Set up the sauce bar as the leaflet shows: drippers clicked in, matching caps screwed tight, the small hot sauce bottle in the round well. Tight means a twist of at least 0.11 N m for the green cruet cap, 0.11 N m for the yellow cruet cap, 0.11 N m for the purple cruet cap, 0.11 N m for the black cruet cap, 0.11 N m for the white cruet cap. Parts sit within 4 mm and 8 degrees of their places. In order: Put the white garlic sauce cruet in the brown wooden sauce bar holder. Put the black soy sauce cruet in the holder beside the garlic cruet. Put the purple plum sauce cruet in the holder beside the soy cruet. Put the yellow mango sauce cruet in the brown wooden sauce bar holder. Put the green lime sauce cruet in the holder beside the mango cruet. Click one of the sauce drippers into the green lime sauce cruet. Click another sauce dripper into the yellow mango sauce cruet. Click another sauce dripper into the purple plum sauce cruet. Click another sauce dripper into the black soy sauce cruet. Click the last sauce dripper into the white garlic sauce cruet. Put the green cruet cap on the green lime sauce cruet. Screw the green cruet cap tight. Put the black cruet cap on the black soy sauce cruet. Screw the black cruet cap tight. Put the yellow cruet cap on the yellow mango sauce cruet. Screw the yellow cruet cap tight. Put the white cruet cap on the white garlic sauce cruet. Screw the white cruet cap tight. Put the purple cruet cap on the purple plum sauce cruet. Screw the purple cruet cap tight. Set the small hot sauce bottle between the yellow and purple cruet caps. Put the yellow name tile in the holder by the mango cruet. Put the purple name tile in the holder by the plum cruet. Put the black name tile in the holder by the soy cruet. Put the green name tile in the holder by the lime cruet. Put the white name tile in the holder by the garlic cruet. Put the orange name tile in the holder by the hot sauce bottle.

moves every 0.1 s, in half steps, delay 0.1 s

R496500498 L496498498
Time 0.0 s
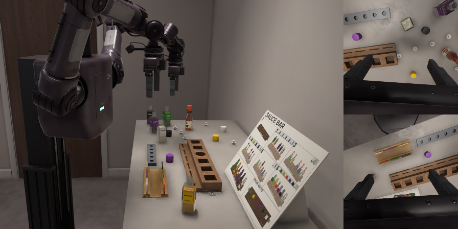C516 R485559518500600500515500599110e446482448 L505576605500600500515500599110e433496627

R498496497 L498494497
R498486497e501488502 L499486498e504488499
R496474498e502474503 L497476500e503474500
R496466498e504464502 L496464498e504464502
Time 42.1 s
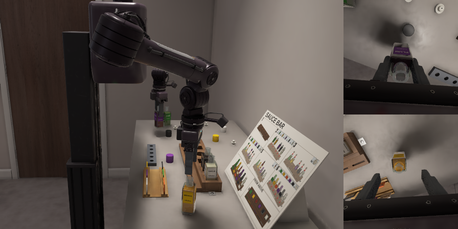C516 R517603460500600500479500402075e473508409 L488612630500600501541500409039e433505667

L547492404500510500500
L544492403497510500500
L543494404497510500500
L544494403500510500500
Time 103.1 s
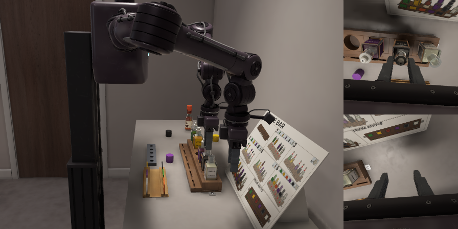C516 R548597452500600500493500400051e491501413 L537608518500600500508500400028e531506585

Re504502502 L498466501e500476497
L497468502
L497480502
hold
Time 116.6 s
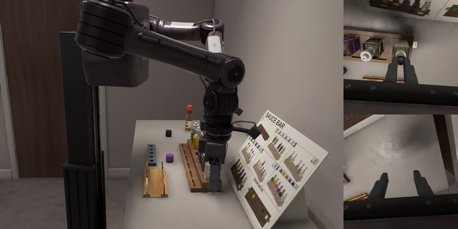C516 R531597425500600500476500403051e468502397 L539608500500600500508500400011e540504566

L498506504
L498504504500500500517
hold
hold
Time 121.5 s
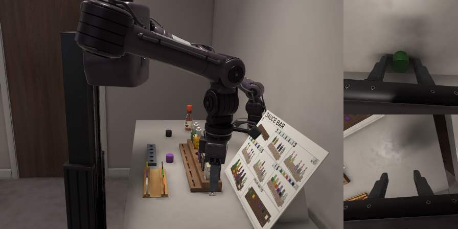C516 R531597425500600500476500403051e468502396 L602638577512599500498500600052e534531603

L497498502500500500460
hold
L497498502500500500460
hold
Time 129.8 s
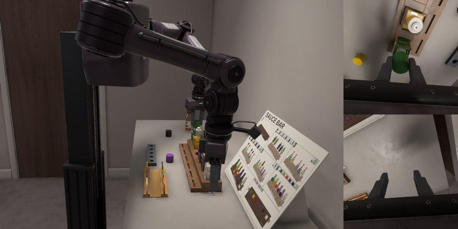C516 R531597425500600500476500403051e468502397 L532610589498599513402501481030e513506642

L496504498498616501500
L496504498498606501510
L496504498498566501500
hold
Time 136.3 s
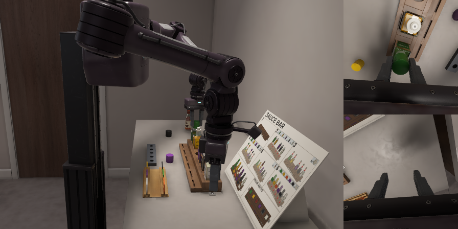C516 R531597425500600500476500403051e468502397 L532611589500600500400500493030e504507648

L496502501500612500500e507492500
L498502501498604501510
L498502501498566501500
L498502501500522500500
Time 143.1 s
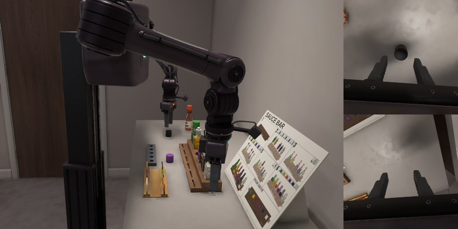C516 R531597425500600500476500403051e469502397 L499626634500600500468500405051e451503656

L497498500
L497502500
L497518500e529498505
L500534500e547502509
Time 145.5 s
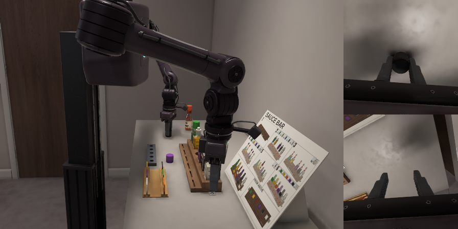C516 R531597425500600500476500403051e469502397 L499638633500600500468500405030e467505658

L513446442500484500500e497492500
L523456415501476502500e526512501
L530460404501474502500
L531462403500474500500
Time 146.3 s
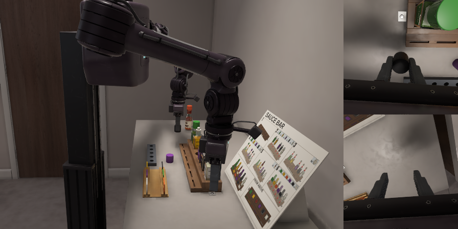C516 R531597425500600500476500403051e469502397 L512618595500600500506500400030e487511655

L530464401500472500500e621524450
L529466403500472500500e621514440
L528464405500472500500e612508427
L527464404500472500500e604506418
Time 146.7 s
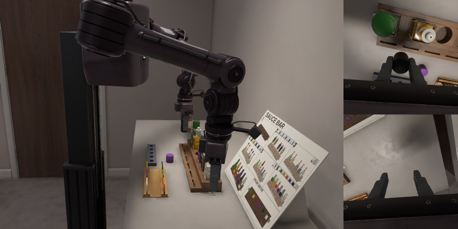C516 R531597425500600500476500403051e469502397 L518611576500600500524500403030e506515646

L529464403500472500500e601484408
L529464403498472501500e592458397
L530464404498472501500e577442390
Re507500502 L528464405500472500500e563444394
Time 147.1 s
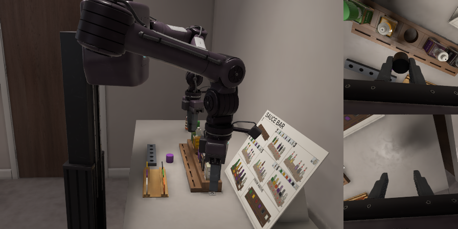C516 R531597425500600500476500403051e469502397 L525603554500600500544500410030e528511626

L528462405500472500500e547444396
L528462405499472498500e533456404
L526464409497474500500e520458411
L524468416498476501500e513468415
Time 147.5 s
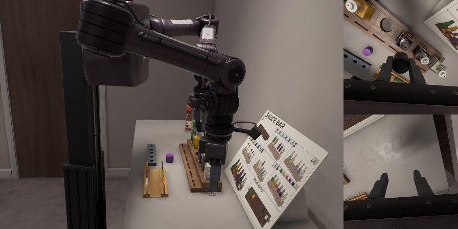C516 R531598425500600500476500403051e468502397 L533594530500600500564500423030e540497598

L522474430500480500500e507472427
L515486451499484498500e501476442
L509502473499490498500e500492464
L503514488e501504479
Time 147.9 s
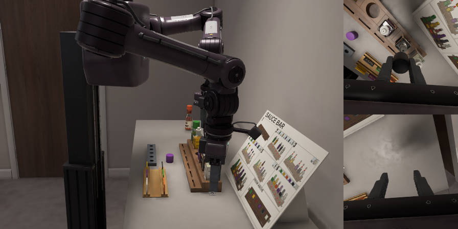C516 R531597425500600500476500403051e468502397 L537591518500600500573500431030e541492585

Le501506492
hold
hold
hold
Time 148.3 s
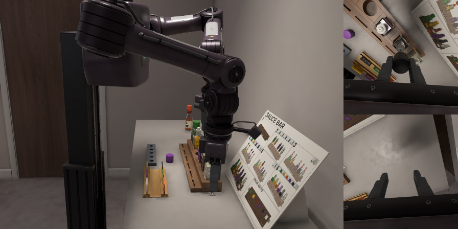C516 R531597425500600500476500403051e468502397 L537593517500600500573500431030e541493584

L498520504
L498538504
L500544503
L500544503
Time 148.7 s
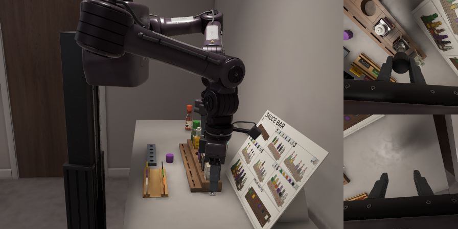C516 R531597425500600500476500403051e468502397 L537598517500600500573500431030e541495584

L498538504
L498530504500492500500
L497520502500460500500
L497510502499428498500
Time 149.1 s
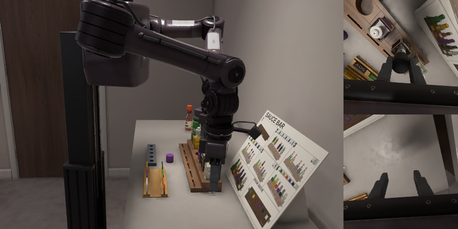C516 R531597425500600500476500403051e468502397 L537607518500600500577500436030e542501582

L497506502499414498500e500526507
L497506502498410501500
L497504502498408501500
L497506502500410500500
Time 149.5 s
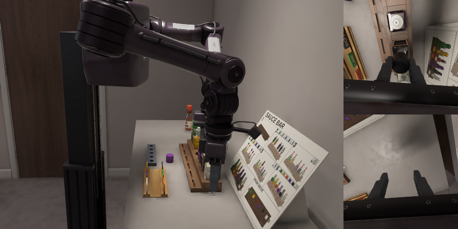C516 R531597425500600500476500403051e468502397 L537608518500600500600500506030e542509585

L498506501500410500500e498522501
L497506502500410500500
L497506502500410500500
L497508502498416501500
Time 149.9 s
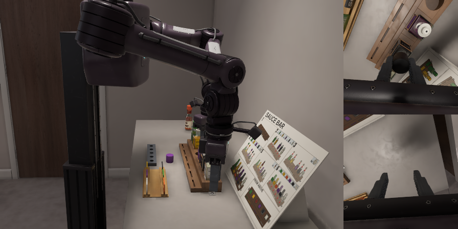C516 R531597425500600500476500403051e468502397 L537610517501600500579499562030e541513586

L495506504498446501500
hold
hold
L496504501501498502500
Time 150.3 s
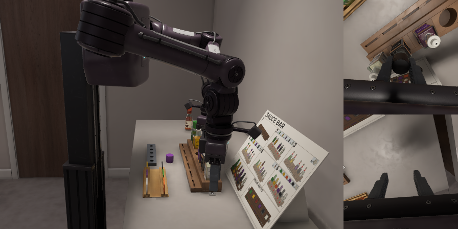C516 R531597425500600500476500403051e468502397 L537610518501600500556500583030e541517587

hold
hold
L494504502498548501500
L495506504500596500500e504472489
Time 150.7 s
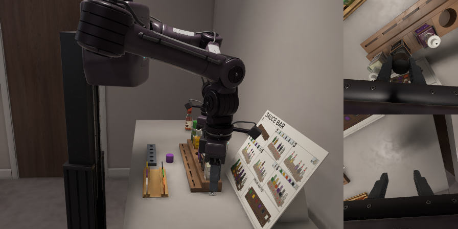C516 R531597425500600500476500403051e468502397 L537610518500600500567500574030e541516587

L496506501500612500500
L496506501501614502500
L497506502500616500500
L497506502498616501500e502468483
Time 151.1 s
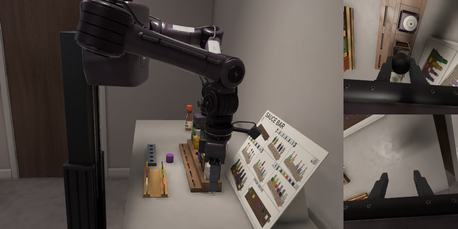C516 R531597425500600500476500403051e468502397 L537610518501600500600499510030e542511584

L497506502500616500500
L494506502500616500500
L494506502500616500500
L496506501500616500500e498466474
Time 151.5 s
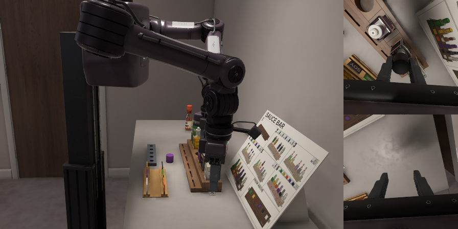C516 R531597425500600500476500403051e468502397 L537610518501600500564500423030e542502581

L496506501500616500500
L497506502500616500500
L497506502498616501500e493468475
L496506501498616501500
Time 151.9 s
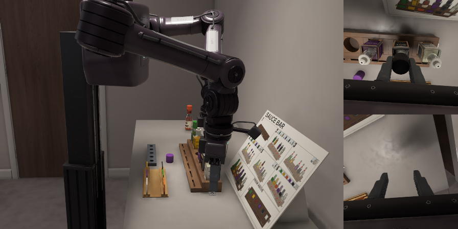C516 R531597425500600500476500403051e469502397 L538610518501600500494500400030e541496577

L494506502500616500500
L494506502500616500500
L494506502500616500500e494482482
L494506502500616500500e498498491
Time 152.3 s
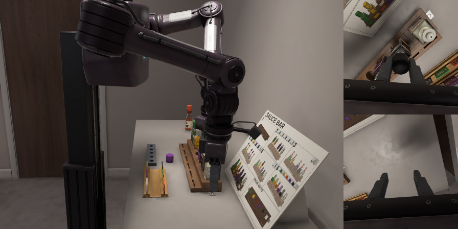C516 R531597425500600500476500403051e469502397 L537610517501600500420501440030e539488571

L497506502500616503500e498500491
L497506502500616503500e500502497
L494504502500616500500e502508499
L494504502500616500500e502506499
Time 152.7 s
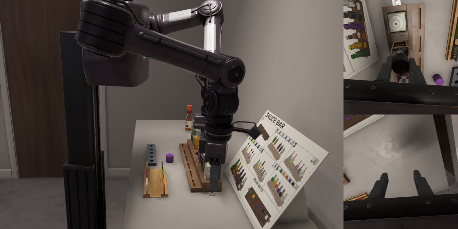C516 R531597425500600500476500403051e469502397 L537610517501600500405501532030e539487570

L494506502500616500500e500502497
L497506502498616501500e500504497
L497506502501616502500e497494490
L496506501501606502510
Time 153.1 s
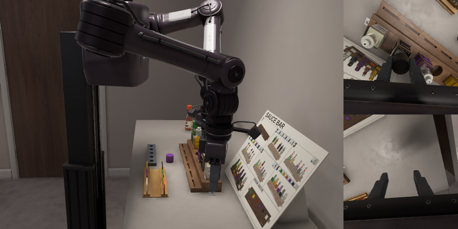C516 R531597425500600500476500403051e469502397 L537610518500600500463500593030e538486569

L494504502500566500500
L494504502498526501500
hold
hold
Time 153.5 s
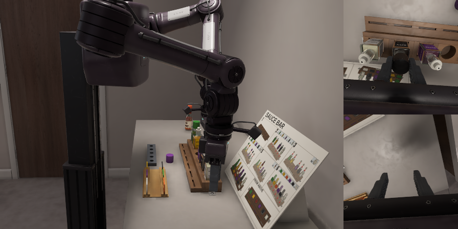C516 R531597425500600500476500403051e469502397 L537610518500600500491500600031e537483567

hold
L500498503500492500500
L498498504500452500500
L497498502500410500500
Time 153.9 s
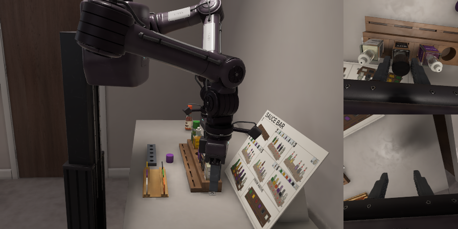C516 R531597425500600500476500403051e468502397 L537611517500600500484500599040e537484567

L498500504500392500500
L500500503500388500500
L498500501500388500500
L498498501500388500500
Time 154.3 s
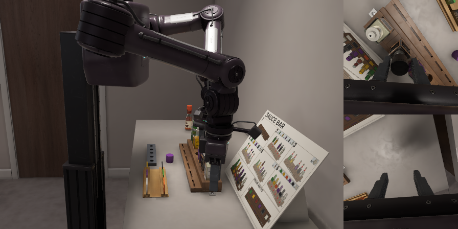C516 R531597425500600500476500403051e468502397 L537611518500600500417500556040e540491573

L497498502500388500500
L497498502499388498500
L498500504499388498500e502534516
L498500504500388500500
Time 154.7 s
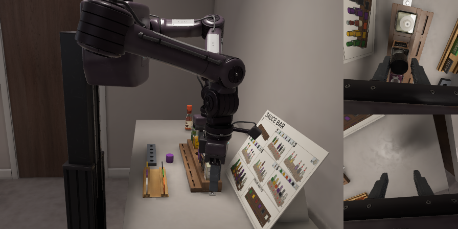C516 R531597425500600500476500403051e468502397 L537611517500600500404500473040e542500579

L498498501500388500500
L498498501500388500500
L497500502500388500500
L497500502500388500500e498528504
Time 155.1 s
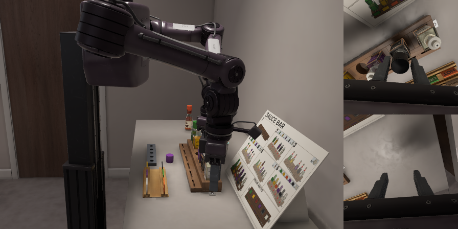C516 R531597425500600500476500403051e468502397 L537611518500600500458500409040e542507583

L498498504500386500500
L498498501500386500500
L498500501500388500500e498516501
L498498501500388500500e500504500
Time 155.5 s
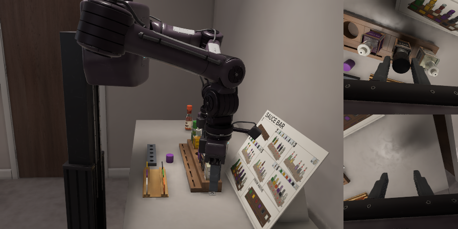C516 R531597425500600500476500403051e468502397 L537611517500600500542500409040e541514586

L497498502500388500500e501496494
L497498502500388500500e500498497
L498498501500388500500e500498497
R497498502 L498500504500386500500e500502500
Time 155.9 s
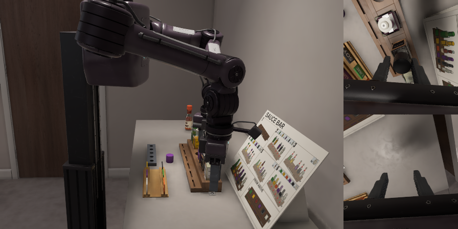C516 R531597425500600500476500403051e468502397 L537611517500600500596500472040e541514586

L498498504500386500500e500498497
L497498502500388500500e500502500
L498498501500388500500e500502500
L498500501500396500460e500500497
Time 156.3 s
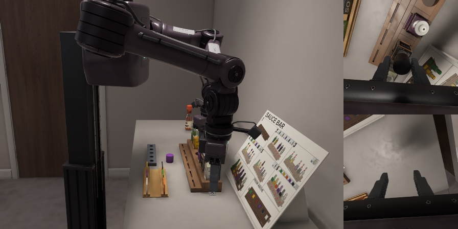C516 R531597425500600500476500403051e468502397 L537611518500600500577500564040e541514586

L498498501500436500500
L497498502500478500500
hold
hold
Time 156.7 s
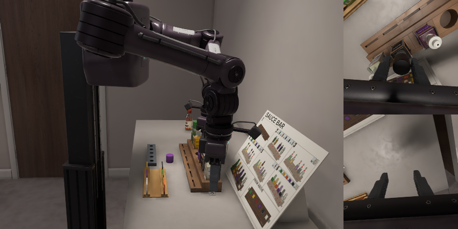C516 R531597425500600500476500403051e468502397 L537610518500600500555500583031e541514586

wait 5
L497500502
hold
hold
L497502502500548500500
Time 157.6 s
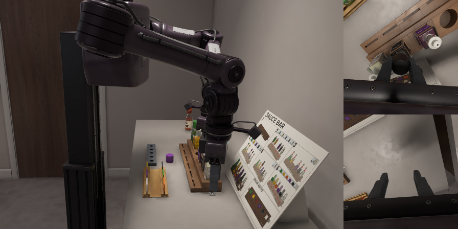C516 R531597425500600500476500403051e468502397 L537610518500600500555500583030e541514586

L497502502500596500500e503476490
L497502502500612500500
L497502502500614500500e502470483
L497502502498614501500
